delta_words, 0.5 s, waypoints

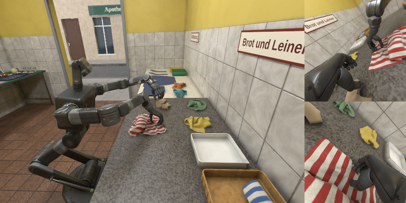R 8 586 934, -10 99 0, 99 10 3, 29, tips 15 25 124, 21 69 125, 4 69 126, -12 70 121, -27 72 110. L 31 499 1174, 21 91 -35, -48 41 78, 50, tips 15 -14 125, 21 -79 125, 4 -79 125, -13 -80 122, -28 -81 109. Base. Camera 604, -1 41 91, 100 3 0

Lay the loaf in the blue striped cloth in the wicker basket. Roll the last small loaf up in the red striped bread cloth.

R right 11 down 3 tipaway 0 open 1t500500500i500500500m500500500r500500500l500500500 L open 1t500500500i500500500m500500500r500500500l500500500 B500500500
